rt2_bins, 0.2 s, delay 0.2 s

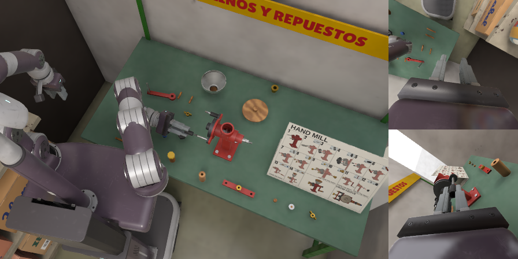R 338 -247 160, -24 -97 0, -69 17 -71, 16. L 313 216 381, 0 0 -100, 0 100 0, 34. Base. Camera -232 -443 1515, 39 11 -91, 18 -98 -4

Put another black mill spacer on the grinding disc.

0 127 125 128 128 128 128 255 128 128 128 128 128 128 164 128 128 128
